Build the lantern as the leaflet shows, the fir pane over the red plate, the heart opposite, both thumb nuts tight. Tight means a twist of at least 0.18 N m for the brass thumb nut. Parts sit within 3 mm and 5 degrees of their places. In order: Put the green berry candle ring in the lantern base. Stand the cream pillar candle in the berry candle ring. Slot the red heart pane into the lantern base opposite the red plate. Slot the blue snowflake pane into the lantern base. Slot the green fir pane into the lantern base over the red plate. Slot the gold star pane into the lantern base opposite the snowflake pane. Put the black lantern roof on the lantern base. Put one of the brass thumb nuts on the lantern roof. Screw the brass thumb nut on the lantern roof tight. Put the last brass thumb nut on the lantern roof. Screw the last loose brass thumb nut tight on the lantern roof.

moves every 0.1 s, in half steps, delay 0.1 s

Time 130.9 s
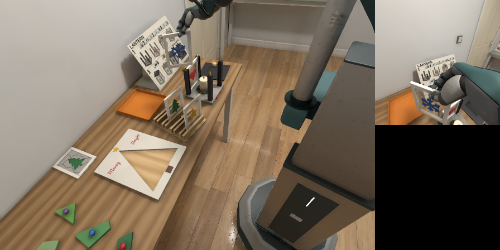C548 R486596467437577490484499599003t516535624i522554625m504553626e585519391

B427506425
B428505426
B430505427
B433505429
B435505432
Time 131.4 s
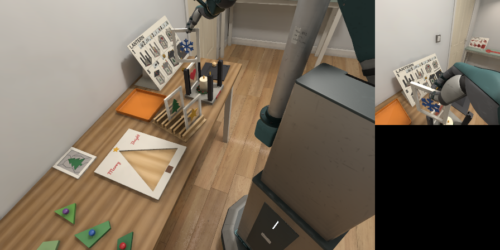C548 R495596473437577508512499599003t516535624i522554625m504553626e569519372

B438504436
B442504440
R500500500 B446504444
B450503449
B455503455
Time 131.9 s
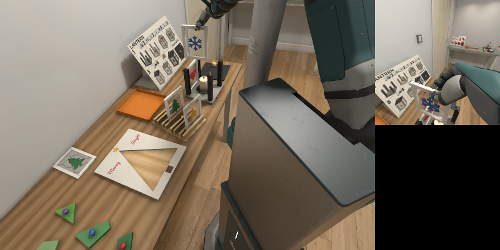C548 R505596477441577523536500593003t516535624i522554625m504553626e553519361

B460503460
R502500501 B466502466
B471502474
R500500500 B477501480
B483501487
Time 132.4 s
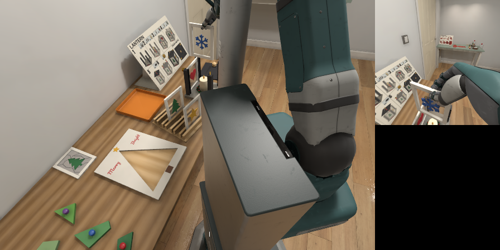C548 R511596478445577531549500587003t516535624i522554625m504553626e542519357

R498500499t501515495m501491495 B489501492
B494501495
hold
hold
hold
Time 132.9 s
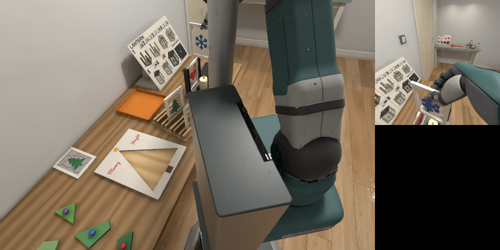C548 R509596478445577532550500586003t516535624i522554625m505552625e540519356

hold
hold
hold
hold
hold
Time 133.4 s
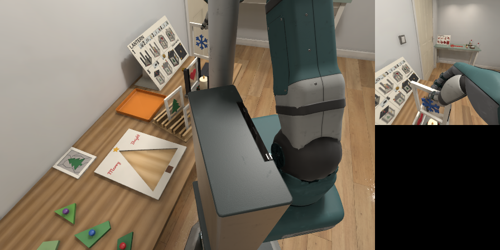C548 R510596478445577533551500586003t516535624i522554625m505552625e540519356

hold
R517504493500502500500 B500500500
R533508488500504500500
R533506488502504501500
R520504492
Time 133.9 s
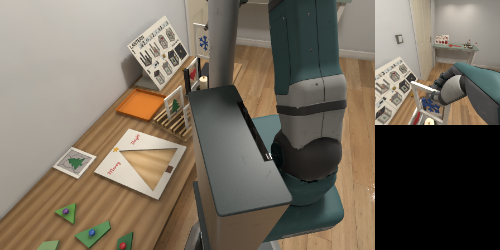C548 R516598476446577534553499585003t516535624i522554625m505552625e542518355

R508502497500500500500
hold
R503500499500500500500
hold
B500500501
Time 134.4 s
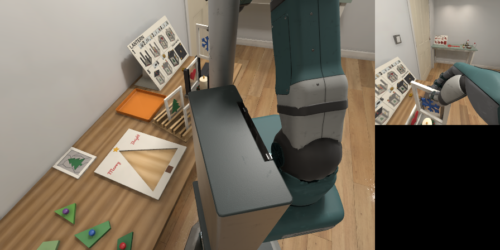C548 R517598476446577535553499585003t516535624i522554625m505552625e542518355

B503500511
B507500528
R498498499 B512500544
R498498499 B515501553
R498500499 B516501556
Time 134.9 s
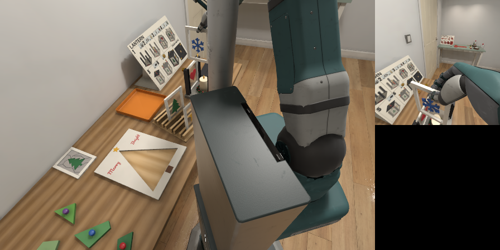C548 R499598473442577528542499591003t516535624i522554625m505552625e540518356

B514501550
B510500538
R500498500 B505500522
hold
R503498499
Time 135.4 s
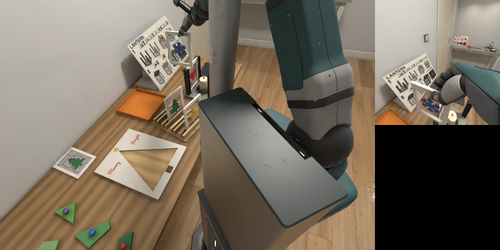C548 R484598469440577521531499595003t516535624i522554625m505552625e538518358

hold
hold
R539508493502504501500 B500500500
R573518488503510499500
R582518486503510499500
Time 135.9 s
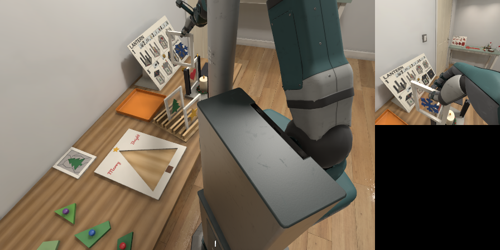C548 R492600468441577524535498594003t516535624i522554625m505552625e541516356

R568516486503508499500
R546512490503506499500
R528508494
R514502498500502500500
hold
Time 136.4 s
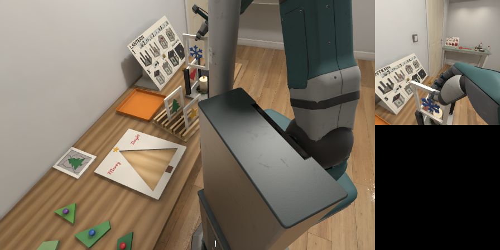C548 R503603466442577528540496592003t516535624i522554625m505552625e544515354

hold
hold
R500508500
R500518500501498498500
R500522500
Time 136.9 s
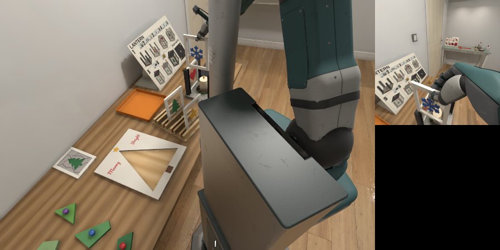C548 R503604466443577528539496592003t516535624i522554625m505552625e544515355

R501522498
hold
hold
R500498500t500516494i499493497
hold
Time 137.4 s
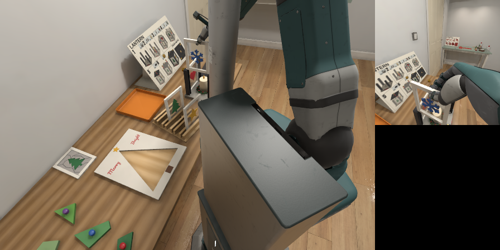C548 R503607466443577528539495592003t516535624i522554625m505552625e544516357

hold
R499502502
hold
R499504502
R500506500
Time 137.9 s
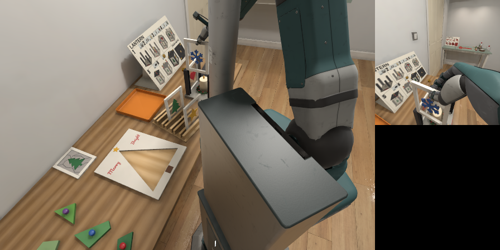C548 R503608466443577528539495592003t517536624i522554625m505552625e544516357

R500508500
R501508498
R501506498
hold
hold
R500498500
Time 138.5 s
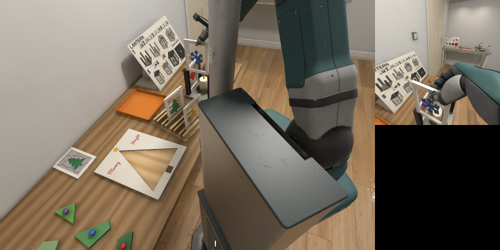C548 R503609466443577529539495592002t517536624i522554625m505552625e543517358

R500492500
R500490500
hold
hold
hold
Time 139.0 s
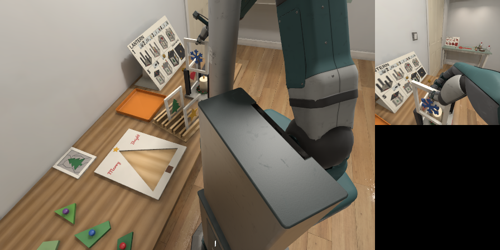C548 R503607466443577528539495592003t517536624i522554625m505552625e544516357

R502500496505498498500
R503500495511496497500
R502498496
hold
hold
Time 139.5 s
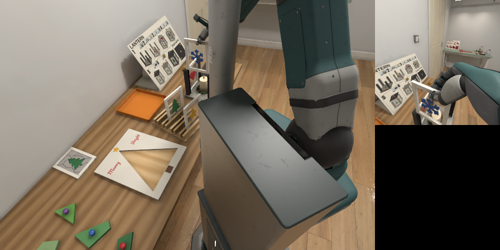C548 R504607466443577531537490592003t517536624i522554625m505552625e544516357

R499502502
R499504502
R499506502
R500506500
R501506498t498515495
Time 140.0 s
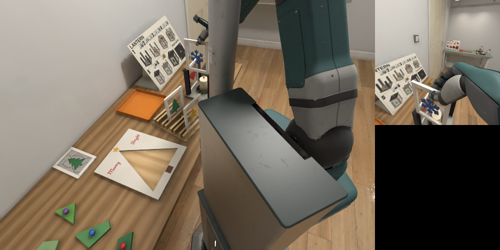C548 R503609466443576531537490592003t517536624i522555625m505552625e544517358

R501506498
R500504500
hold
hold
hold
R499510497
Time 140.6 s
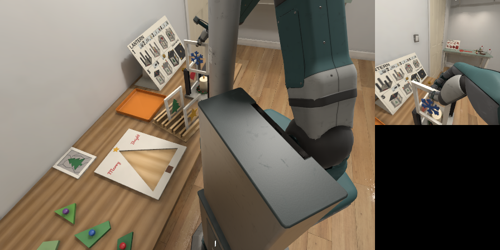C548 R503609466443577531537490592003t517536624i522554625m505552625e543517358

R499522497502500501500
R501526498
R501526498
R501534498
R500544500
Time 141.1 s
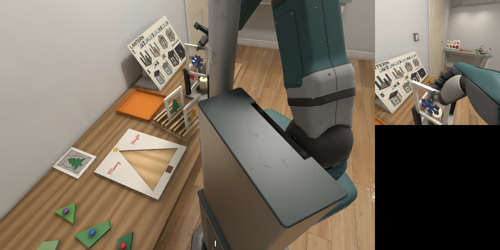C548 R503616466443576531537490592003t517536624i522554625m505552625e542520362

R502552501
R502556501
R500562500
R500564500
R500566500
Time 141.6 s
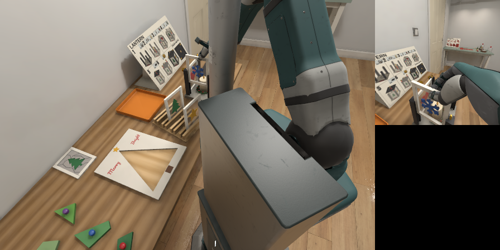C548 R503631466443576531537490592003t517536624i522554625m505552625e540528371

R501564498
R501560498
R501550498
R502536501
R503524499
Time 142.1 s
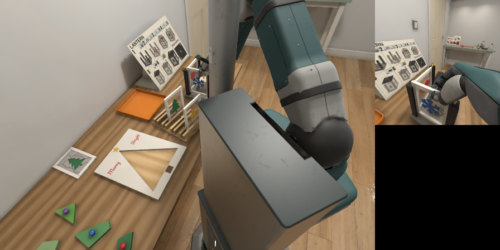C548 R503646466443576531537490592003t517536624i522554625m505552625e538537378

R501512498
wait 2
Rt499508498i499496499m500496498
Rt499500500i500499500m500499500
Rt500498500i500502500m500502500
Rt500496500i500504500m500504500
Rt500492500i500510500m500512500
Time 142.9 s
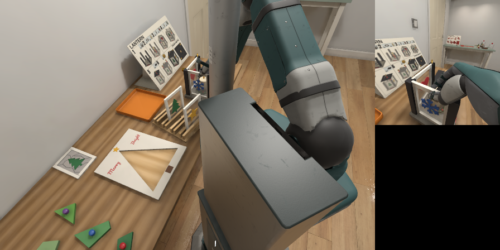C548 R503649466443576531537490592006t517534624i521556625m505554625e538538379

Rt499492500i500510500m500512500
Rt499497500i500506500m499508500
hold
hold
hold
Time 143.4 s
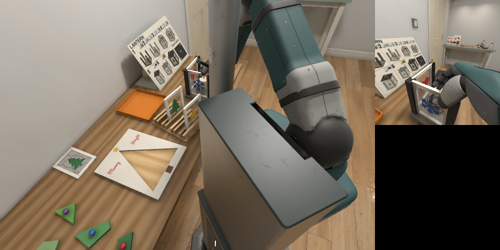C548 R503649466443576531537490592022t516528624i521565625m504565625e538538379

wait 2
R500476500
R500452500
R501434498
R497430496501498498500
R481450488499488488500
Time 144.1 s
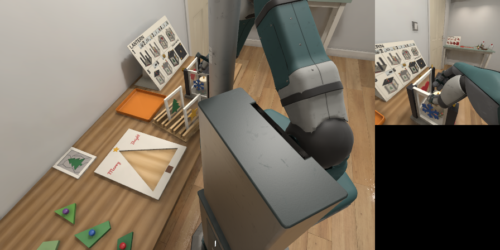C548 R503638466443576532537490592022t516528624i521565625m504565625e539530372

R468476479500478478500
R461494475500474473500
R459502474499474475500
R462504474499474475500
R460506473499474475500
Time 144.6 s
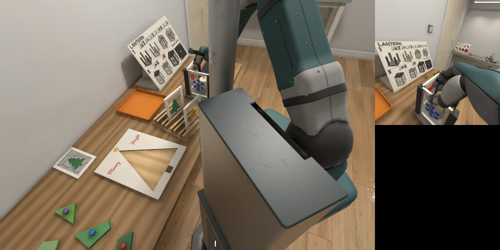C548 R495634460455587521515484598022t516528624i521565625m504565625e536526368

R460506473501472476500
R461504471501472476500
R464504470501472476500
R464506470501472476500
R464506470503472477500
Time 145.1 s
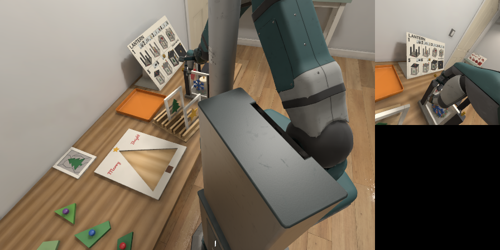C548 R486636452472595513486483597022t516528624i521565625m504565625e532525365

R464506470502472479500
R466506469502472479500
R466506469502472479500
R466506469502470479500
R467506467504470479500
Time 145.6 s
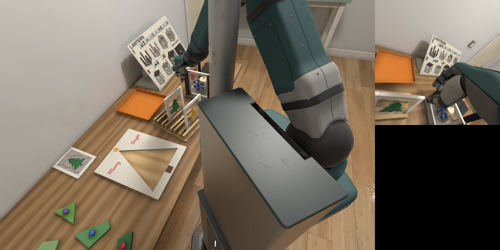C548 R478638444489599510458486589022t516528624i521565625m504565625e528525362

R467506467504470479500
R470508467504470479500
R470508467504470479500
R472506467503470481500
R475504469502474483500
